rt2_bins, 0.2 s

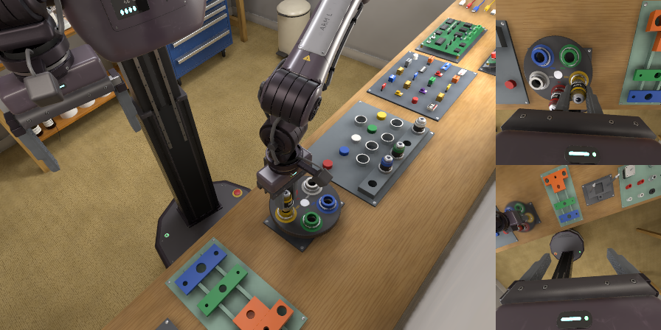R 394 -206 1258, 0 0 -100, 0 -100 0, 110. L 468 68 957, 0 0 -100, 14 -99 0, 27. Base. Camera 813 -184 1581, -58 29 -76, 55 83 -10

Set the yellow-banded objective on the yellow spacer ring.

0 128 128 128 128 128 128 0 128 128 124 128 128 128 255 128 128 128
